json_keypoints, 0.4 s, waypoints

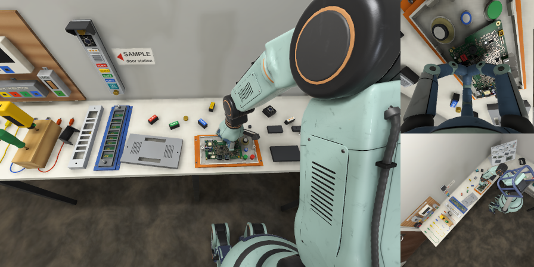R 402 87 26, 6 -2 -100, -54 84 -4, 0, tips 0 -8 133, 7 4 133, -6 3 133. Base. Camera 42 209 681, 52 -1 -85, -1 -100 0
{"arm": {"points": [395.4, 89.4, 146.3, 407.5, 79.0, 26.9, 396.6, 95.7, 26.0], "thumb": [0.0, -8.1, 133.1], "index": [6.9, 3.5, 132.6], "middle": [-5.5, 3.1, 133.0]}, "base": [0.0, 0.0, 0.000]}

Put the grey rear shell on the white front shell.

{"arm": {"points": [400.8, 85.6, 193.1, 407.4, 77.9, 73.1, 396.4, 94.8, 73.1], "thumb": [0.0, -4.6, 131.9], "index": [3.2, 1.9, 131.2], "middle": [-1.4, 0.9, 131.2]}, "base": [0.0, 0.1, 0.000]}
